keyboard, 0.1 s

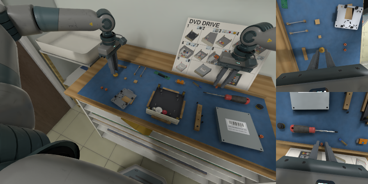R 426 462 437, 0 100 -1, -92 0 40, 24. L -134 451 538, 0 100 -1, -40 -1 -92, 24. Camera 511, 0 77 64, 100 0 0

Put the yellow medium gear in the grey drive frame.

-
